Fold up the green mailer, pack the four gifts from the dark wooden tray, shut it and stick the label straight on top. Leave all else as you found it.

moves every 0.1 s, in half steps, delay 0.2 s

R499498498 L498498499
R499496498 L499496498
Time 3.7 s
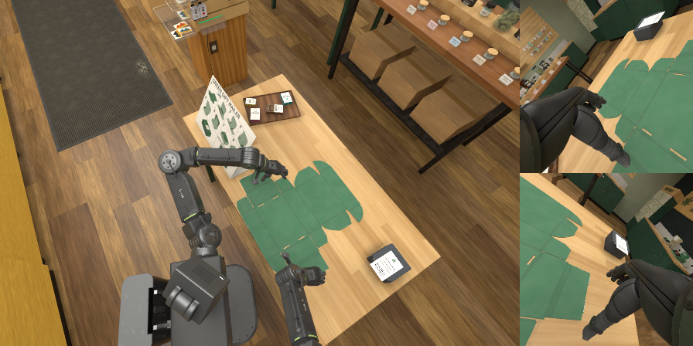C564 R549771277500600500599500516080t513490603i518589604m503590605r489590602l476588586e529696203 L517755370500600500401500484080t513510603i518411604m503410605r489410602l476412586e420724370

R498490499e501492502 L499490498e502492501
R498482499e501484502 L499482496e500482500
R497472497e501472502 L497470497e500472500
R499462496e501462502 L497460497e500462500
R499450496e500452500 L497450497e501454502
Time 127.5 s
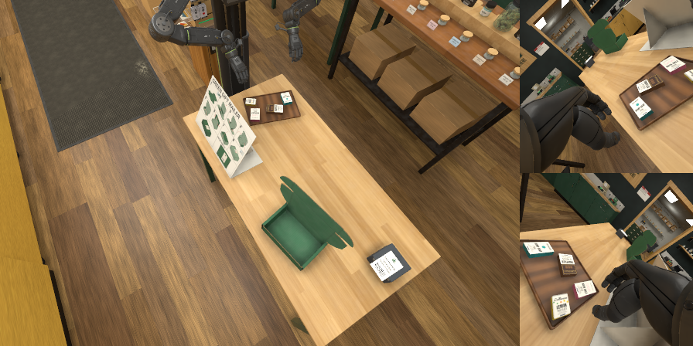C564 R480757514508599492557489419034t513516604i518563605m503563605r490563602l477565592e397686512 L545754553501599489472511595030t512483604i518439605m503439605r489438602l477436592e581715642

R560564421510564505500t500482499i500513500m500517500r500516500l499512494e611544487
R558562422509564503500i500508500e610546496
R555560425507562504500i500505499r500507499e606544504
R540542446505546503500
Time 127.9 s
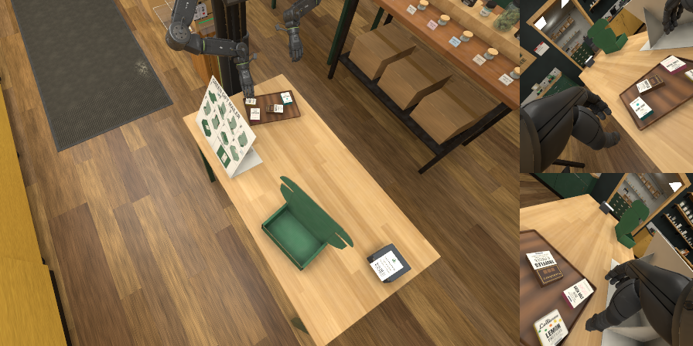C564 R489767501502600496528496404076t512495605i518584605m503584605r490583603l477583588e414693509 L545755552501599489472511595030t512483604i518439605m503439605r489438602l477436592e581715642

R522524470
hold
hold
hold
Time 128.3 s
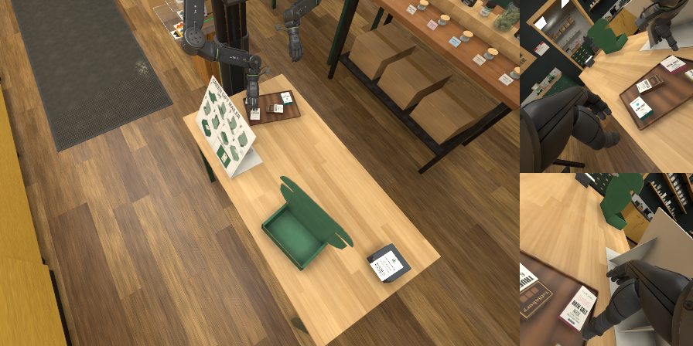C564 R496775492500600500502500400080t513489603i518588605m503589605r490590602l477585587e427699510 L545754553501599489472511595030t512483604i518439605m503439605r489438602l477436592e581715643

hold
hold
hold
R498528501
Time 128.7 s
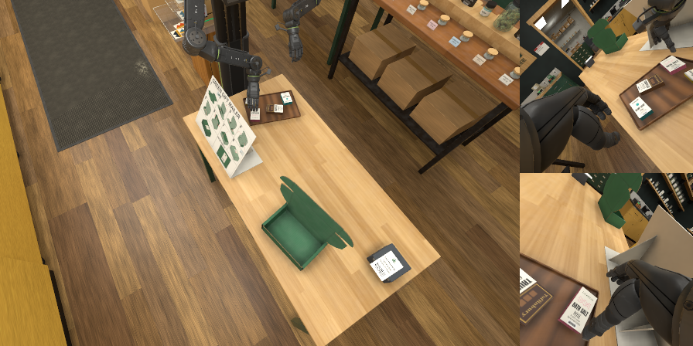C564 R497776492500600500499500400080t513489603i518589604m503589605r490590602l477585587e428699510 L545754553501599489472511595030t512483604i518439605m503439605r489438602l477436592e581715643

R498558501
R498580501
R498584501
R497576503e525534520
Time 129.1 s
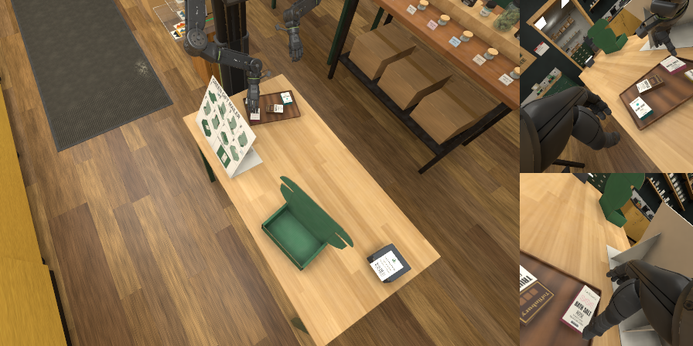C564 R497781491500600500499500400080t513489603i518589604m503589605r490590602l477586587e429701511 L545754553501599489472511595030t512483604i518439605m503439605r489438602l477436592e581715643

R497564503
R499554502
R499548502l500502499
R498532501
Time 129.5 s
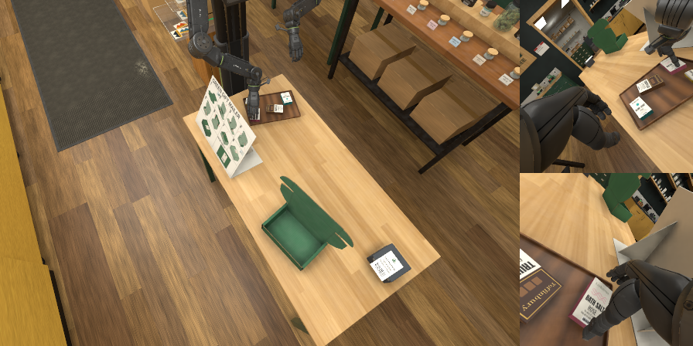C564 R497793491500600500499500400080t513489603i518589604m503589605r490590602l476586587e432707514 L545755553501599489472511595030t512483604i518439605m503439605r489438602l477436592e581715643

R498518501
hold
hold
hold
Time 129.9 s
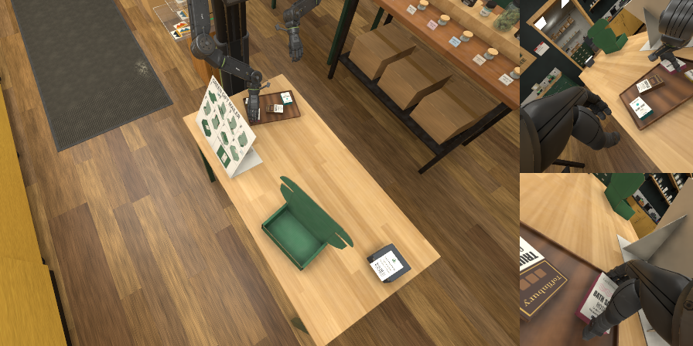C564 R497798491500600500499500400080t513489603i518589604m503589605r490590602l476588586e434710516 L545754553501599489472511595030t512483604i518439605m503439605r489438602l477436592e581715643

hold
Rt500510501i500495501m500495500r500494500l500497502
hold
Ri500494501l500496502
Rt500501501i500499501m500495500l500496502
Rt500505501i500497501m500499500l500496502
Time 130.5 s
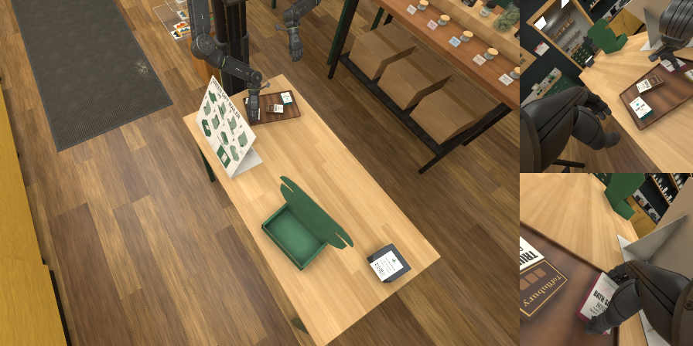C564 R497798491500600500499500400077t513495604i518586605m503586605r490585602l476585587e435711516 L545755553501599489472511595030t512483604i518439605m503439605r489438602l477436592e581715643

Rt500512501i500495501m500499500r500498501
Rt500518501i500492501m500499500r500498501
Rt500516501m500497500r500497501
Rm500496500r500497500
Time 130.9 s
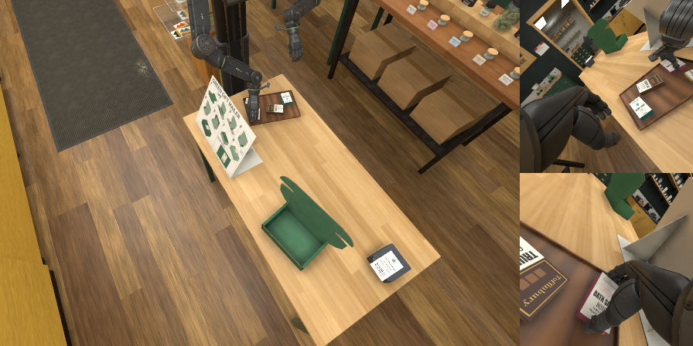C564 R497798491500600500499500400076t513496604i518585605m503585605r490585602l477581589e434711516 L545754553501599489472511595030t512483604i518439605m503439605r489438602l477436592e581715643

Ri500491502
hold
Rt499514501m500496501r500497501
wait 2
R499484502
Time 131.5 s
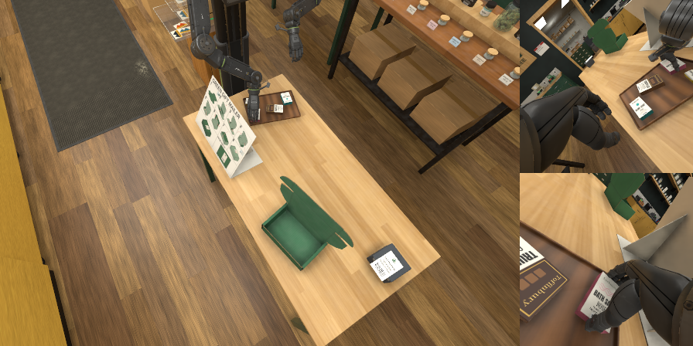C564 R497798491500600500499500400075t513497604i518585605m503585605r490585602l477581590e435711516 L545755553501599489472511595030t512483604i518439605m503439605r489438602l477436592e581715643

R499456502
R495430506500496500500
R489418514498488499500e460454472
R481414527495472497500
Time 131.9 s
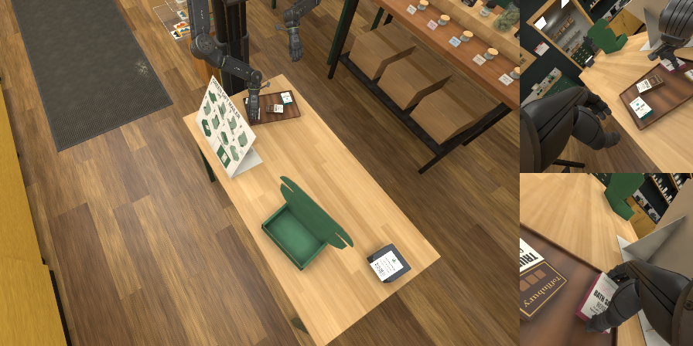C564 R497796491500600500499500400075t513497604i518585605m503585606r490585602l477581590e434710516 L545755553501599489472511595030t512483604i518439605m503439605r489438602l477436592e581715643

R470418545491454497500
R460420560489438497500
R454422570488428495500e402440488
R450424576486424496500
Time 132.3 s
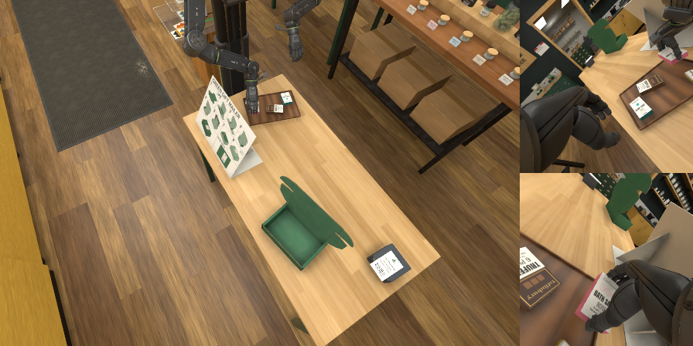C564 R495783494501600497511497401075t513497604i518585605m503585606r490585602l477581590e425702511 L545755553501599489472511595030t512483604i518439605m503439605r489438602l477436592e581715643

R450426578486422496500
R457438565488434495500
R473460544
R486480523498478499500
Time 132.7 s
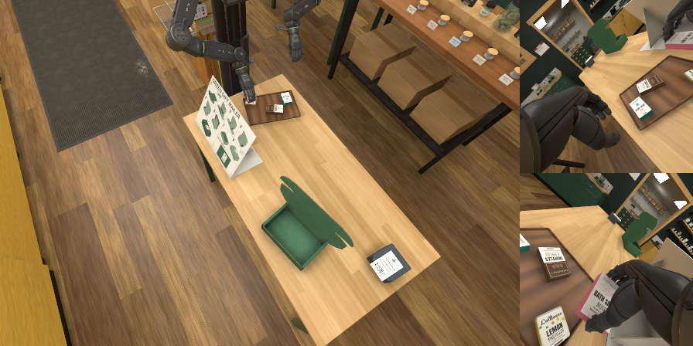C564 R487771505506599491549489413075t513497604i518585605m503585606r490585602l477581590e410693510 L545755553501599489472511595030t512483604i518439605m503439605r489438602l477436592e581715643

hold
hold
hold
hold
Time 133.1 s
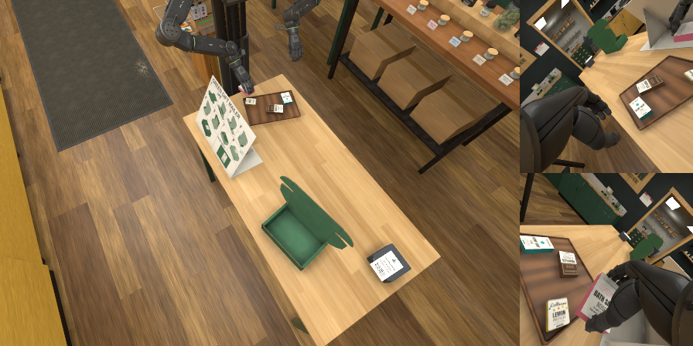C564 R484766510509599489564486424075t513497604i518585605m503585606r490585602l477581590e402690511 L545754553501599489472511595030t512483604i518439605m503439605r489438602l477436592e581715642

L481516464502508499500t500506500i500494500m500493500r500494500l500494500
L464534423504514499500t500512500i500488500m500488500r500489500l500489500
L450548390506520500500t500516500i500483500m500483500r501486500l500485498
L442552376508522500500t500517500i500484500m500484500r501485500l500487497
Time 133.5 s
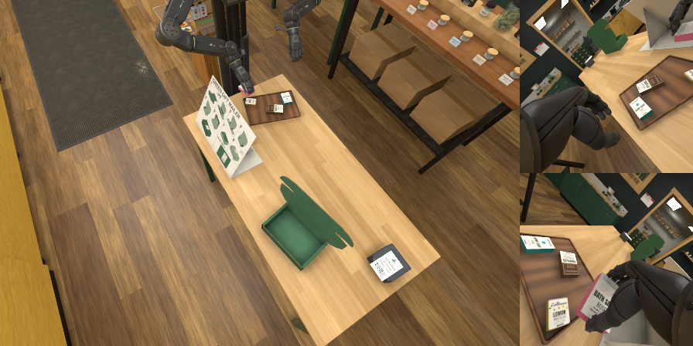C564 R484766510509599489564486425075t513497604i518585605m503585606r490585602l477581590e402689511 L545755552501599489472511596032t512483604i518438605m503438605r489437602l477435592e581715642

L440552372508524500500r500489499l500492497
L439552372506524500500
L439552372506524500500
L439552374506524500500r500499500e438506370
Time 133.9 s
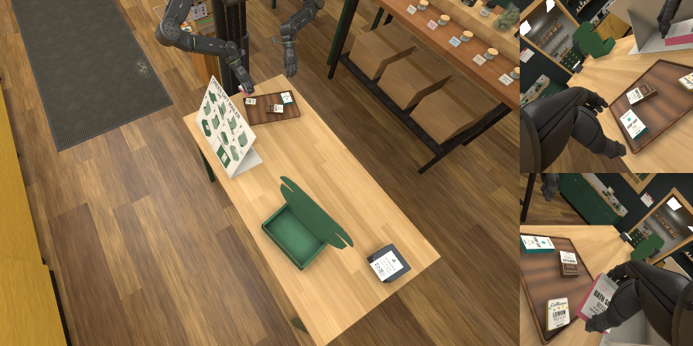C564 R484766510509599489564486424075t513497604i518585605m503585606r490585602l477581590e402689511 L537763533501600494483506598070t512502604i518419606m503419605r490420603l477419589e573724624

L440552372506524498500e434494370
L445550379506522498500
L461536412504516499500
L477518451
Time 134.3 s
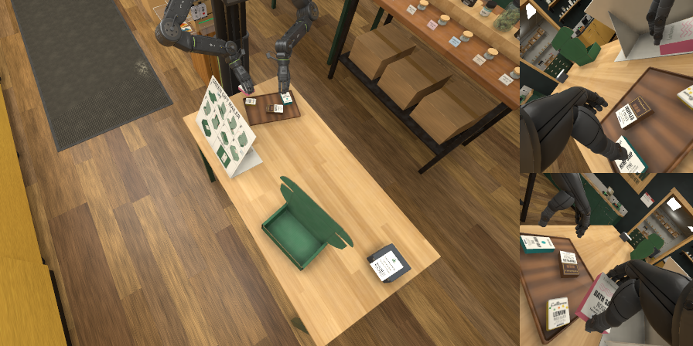C564 R484766510509599489564486424075t513497604i518585605m503585606r490585602l477581590e402690511 L528772513500600498496502600073t512504604i518418606m503418605r489417602l477419589e564726604

hold
hold
hold
hold
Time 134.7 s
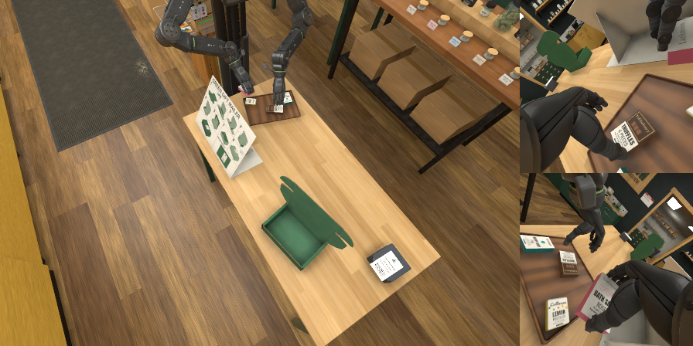C564 R484767510509599489564486424075t513497604i518585605m503585606r490585602l477581590e402689511 L523777502500600501503499600073t512504604i518418606m503418605r489417602l477419589e557725593

L501530502
L499558502
L499580502
L499582504
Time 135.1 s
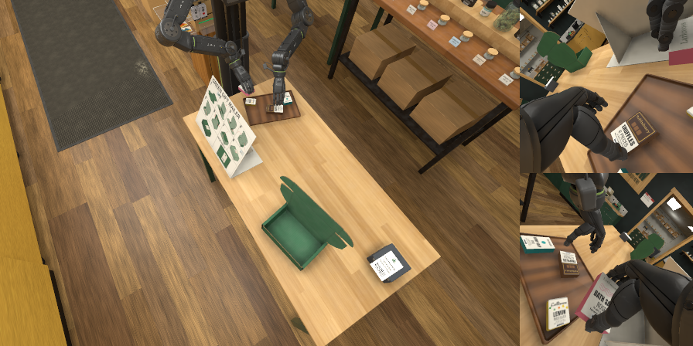C564 R484766510509599489564486424075t513497604i518585605m503585606r490585602l477581590e402689511 L523777502500600500503500600073t512504604i518418606m503418605r489417602l477419589e556725592

L501576504498502501500
L499564504
L501556504
L501546504500500500500
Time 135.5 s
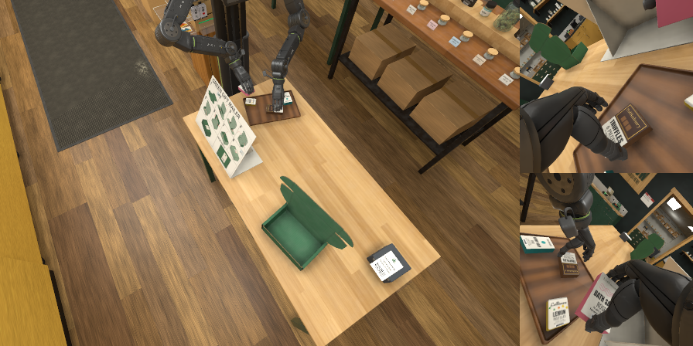C564 R484766510509599489564486424075t513497604i518585605m503585606r490585602l477581590e402689511 L522790502500600500503500600073t512504604i518418606m503418605r489417602l477419589e552728592

L501532504
hold
L499506502
hold
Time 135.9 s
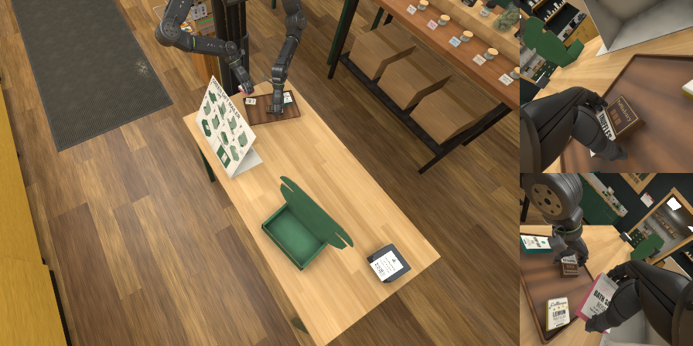C564 R484766510509599489564486424075t513497604i518585605m503585606r490585602l477581590e402689511 L523798502500600500504500600073t512504604i518418606m503418605r489417602l477419589e548729592

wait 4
L501498504
Rt501514501i499492502r500498500
L503498503
hold
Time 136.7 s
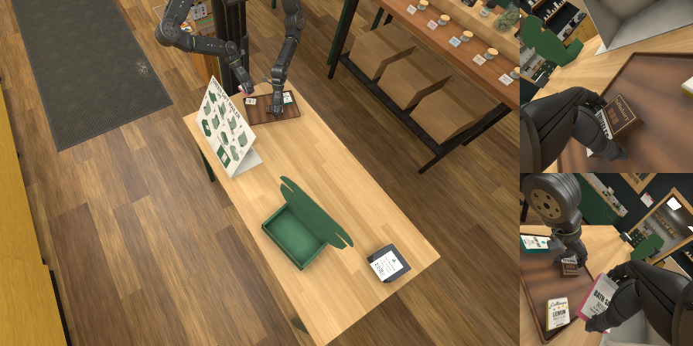C564 R484766510509599489564486424075t513497604i518585605m503585606r490585602l477581590e402689511 L523799502500600500504500600073t512504604i518418606m503418605r489417602l477419589e547729591

hold
hold
Lt500496500i500502500m501503500r500503500l500503501
Lt500494500i500504500m501505500r500506500l500505502
Rt499514501 Lt500494500i500504500m500505500l500505502
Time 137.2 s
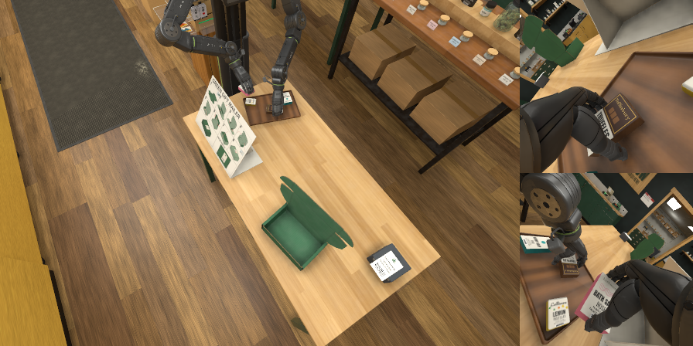C564 R484766510509599489564486424075t513497604i517585605m503585606r490585602l477581590e402689511 L523799502500600500504500600073t512504604i518418606m503418605r489417602l477419589e548729591

Lt500494500i500504500m500505500r500505500l500505501
Lt500494500i500504500m500505500r500505500l500505500
Lt500494500i500504500m500505500r500505500l500504500
Lt500494500i500504500m500505500r500505500l499496499
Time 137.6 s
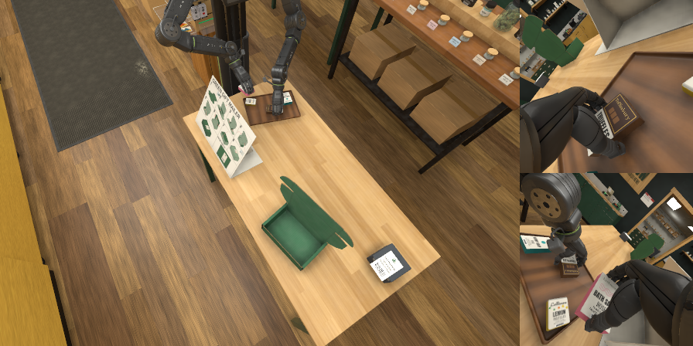C564 R484766510509599489564486424075t513497604i517585605m503585606r490585602l477581590e402689511 L523799502500600500504500600062t512498604i518423606m503423605r489423602l477426592e548729591

Lt500499500i500504500m500505500r500505500
Li500504500m500505500r500505500
Lt500501500i500504500m500499500r500505500
Li500504500m500499500r500499500
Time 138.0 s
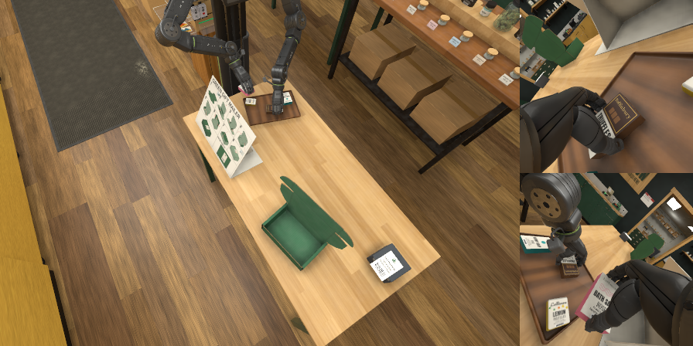C564 R484766510509599489564486424075t513497604i517585605m503585606r490585602l477581590e402689511 L523799502500600500504500600053t513493604i518427605m503428605r489429602l477427592e548729591

Lt500498500i500499500m500501500r500500501
Lt500492500i500501500r500501500
Lt500488500i500504500m500504500r500501500
Lt500485500i500507500m500504500r500502499
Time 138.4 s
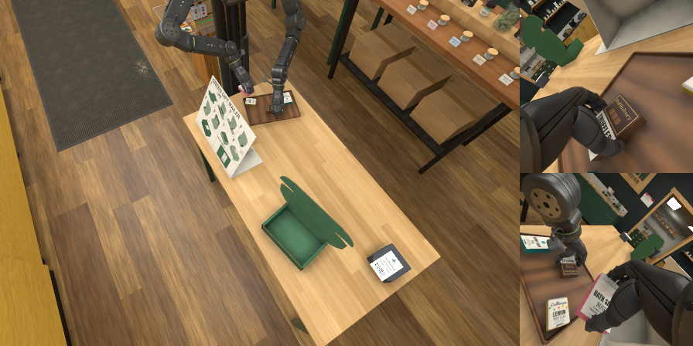C564 R484766510509599489564486424075t513497604i517585605m503585606r490585602l477581590e402689511 L523799502500600500504500600054t513496604i518430606m503429605r489431602l477425592e548729591

Rt498514501 Lt500487499
Li500508499m500505499
hold
hold
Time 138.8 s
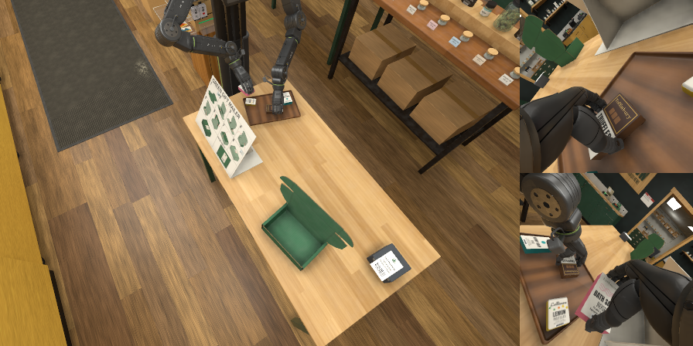C564 R484766510509599489564486424075t512497604i517585605m503585606r490585602l477581590e402689511 L523799502500600500504500600050t513493605i518430606m503430605r489431602l477425592e548729591

Lt500487499
L499492502
L499470502
Rt501514501 L501444504
L508428514498498501500e543490516
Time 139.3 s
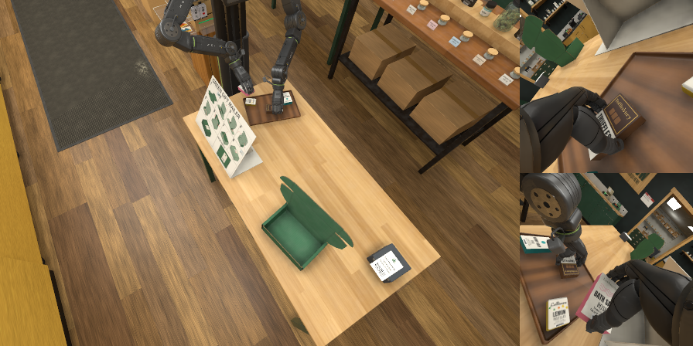C564 R484766510509599489564486424075t511497604i517585605m503585606r490585602l477581590e402689511 L523799502500600500504500600050t513493604i518430605m503431605r489431602l477425592e548729591

L516422526498496501500
L530428551496490499500
L545436574494484500500
L557442593491480498500
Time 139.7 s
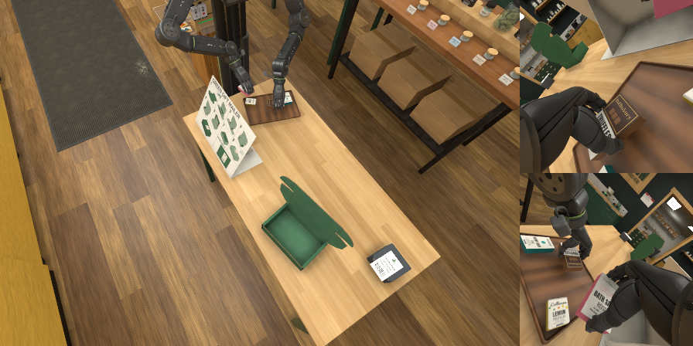C564 R484766510509599489564486424075t512497604i517585605m503585606r490585602l477581590e402689511 L524788504500600499502501600050t513493604i518430605m503431605r489431602l477425592e553728594

L565446604491480498500
L566448608491478498500
L566450609491478498500
L566450609491478498500e556476610
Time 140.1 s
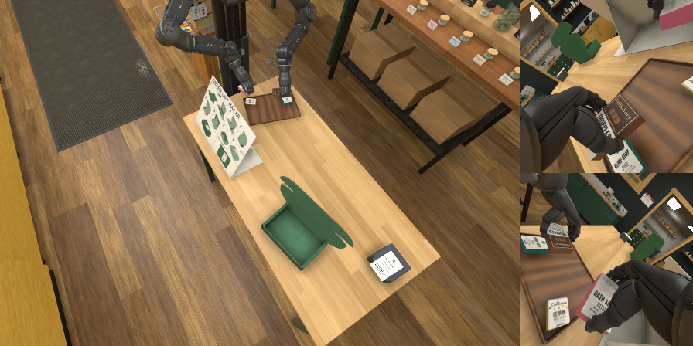C564 R484766510509599489564486424075t512497604i517585605m503585606r490585602l477581590e402689511 L533779517501600495492505600050t513493604i518430605m503431605r489431602l477425592e563729608

L568450609491478498500e556466610
L568450609491478498500e552456610
L563454604491478498500e546450605
L546466576e531460576
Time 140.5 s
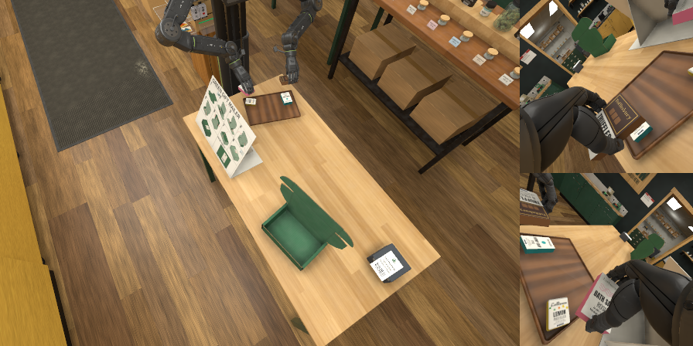C564 R484766510509599489564486424075t512497604i517585605m503585606r490585602l477581590e402690511 L543771534503599490480511597050t513493604i518430605m503431605r489431602l477425592e572726627

L526480544e517476543
Le507490517
L504496505500498500500
hold
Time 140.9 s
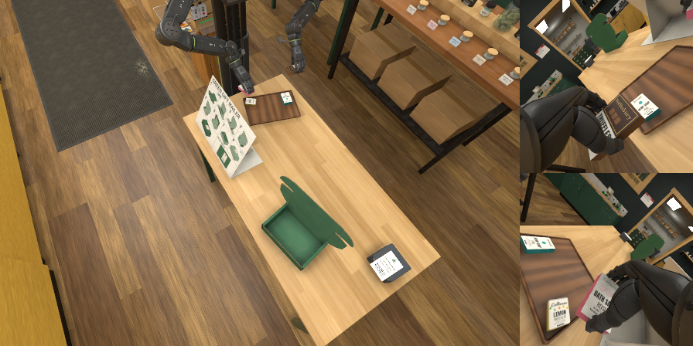C564 R484766510509599489564486424075t512497604i517585605m503585606r490585602l477581590e402689511 L550766545504599487473514595050t513493604i518430605m503431605r489431602l477425592e577719640

hold
B499500500
B493498497
B480496493
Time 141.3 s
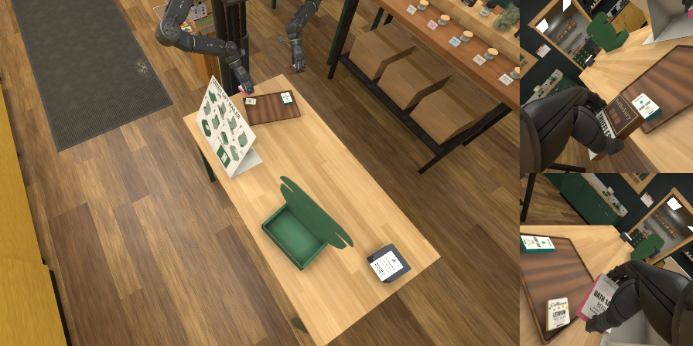C564 R484766510509599489564486424075t512497604i517585605m503585606r490585602l477581590e402689511 L550766545504599487472514595050t513493604i518430605m503431605r489431602l477425592e578719641

B466493488
B454490484
B446488481
B441488480
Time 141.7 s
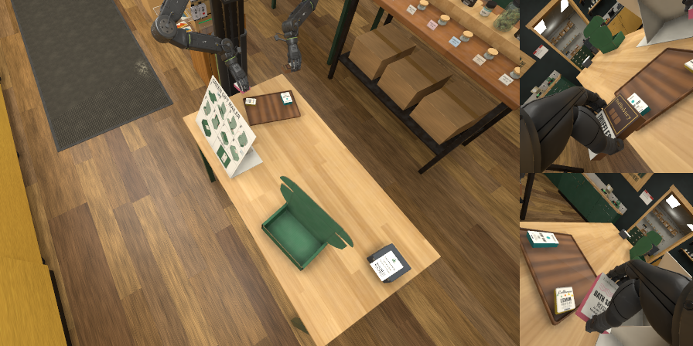C564 R475767517508599489562487423075t512497604i517585605m503585606r490585602l477581590e395689519 L543767551503599487475513596050t513493604i518430605m503431605r489431602l477425592e573719645

Rt502514501i500492501r500497501 B441488480
B445488481
B453490483
B463492487
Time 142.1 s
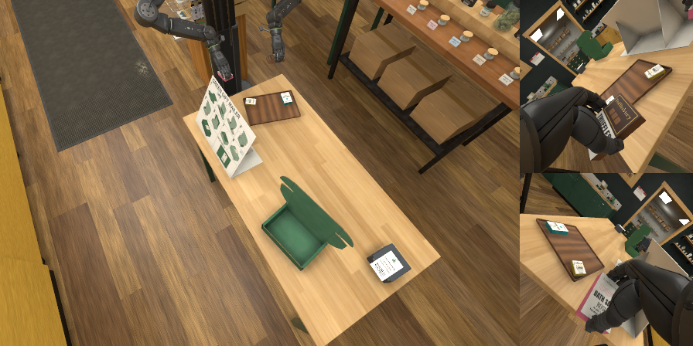C564 R452766538508599488557486419075t513497604i517585605m503585606r490585602l477581590e373690542 L521766567503599486480514597050t513493604i518430605m503431605r489431602l477425592e558719658

Rt499514501r500499500 B476495492
B490498497
B499498500
B501494503
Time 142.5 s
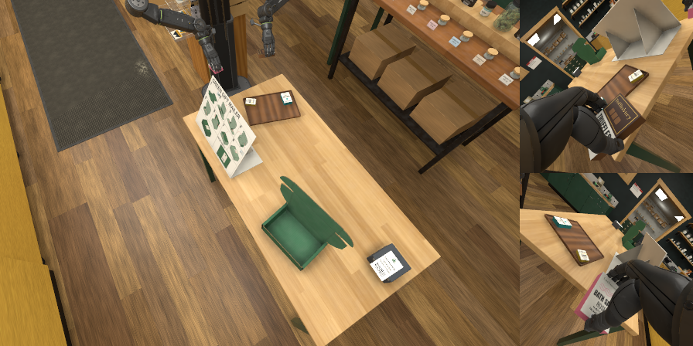C564 R440766549508599488555486418075t514497604i517585605m503585606r490584602l477581590e359689559 L510766577503599486484514598050t513493604i518430605m503431605r489431602l477425592e549719667

B501489505
L493496504 B500485507
Rt498514501i501492502r500498500 B500481509
B500477511
